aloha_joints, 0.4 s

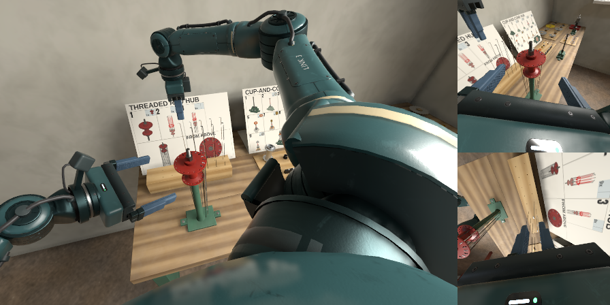R joints 110 56 -119 70 105 -82 -37, 528 -439 311, 0 0 -100, 74 -67 0, 22. L joints 79 12 -98 93 -44 20 -75, 373 -209 313, -17 -92 -34, -94 25 -21, 110. Torso joints 485. Base. Head -55 43. Camera 77 -68 659, 42 -60 -68, -82 -57 0
[1.375, 0.207, -1.709, 1.618, -0.774, 0.353, -1.303, 1.00, 1.912, 0.971, -2.074, 1.222, 1.827, -1.439, -0.652, 0.20, 0.485, 0.000, 0.000, 0.000, -0.965, 0.750]

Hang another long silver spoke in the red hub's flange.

[1.375, 0.206, -1.709, 1.618, -0.774, 0.354, -1.304, 1.00, 1.869, 0.968, -2.071, 1.216, 1.812, -1.397, -0.687, 0.20, 0.485, 0.000, 0.000, 0.000, -0.964, 0.750]
